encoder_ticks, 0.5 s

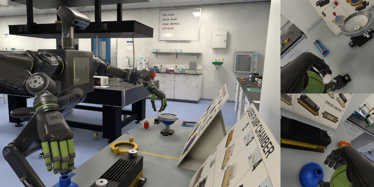R joints 55 102 -69 104 -116 48 -127, 387 -589 98, 1 0 -100, 82 -58 0, 41, tips 15 19 124, 21 75 125, 4 75 125, -12 76 122, -28 78 109. L joints 59 54 -65 118 45 -76 56, 484 201 79, -1 0 -100, -100 9 1, 17, tips 15 -31 124, 21 -63 125, 4 -64 125, -12 -58 122, -28 -60 110. Torso joints 377. Base. Camera 735 -1071 379, -27 95 -16, 96 28 2
2669,3206,1264,3226,728,2594,599,41,15,19,124,21,75,125,4,75,125,-12,76,122,-28,78,109,2721,2666,1314,3396,2556,1183,2680,17,15,-31,124,21,-63,125,4,-64,125,-12,-58,122,-28,-60,110,377,0,0,2048

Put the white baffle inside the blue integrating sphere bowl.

2669,3205,1264,3226,728,2594,599,41,15,18,124,21,75,125,4,75,125,-12,75,122,-27,78,109,2774,2667,1323,3406,2607,1144,2674,3,16,-35,123,21,-59,125,4,-63,125,-12,-58,122,-28,-60,110,377,0,0,2048
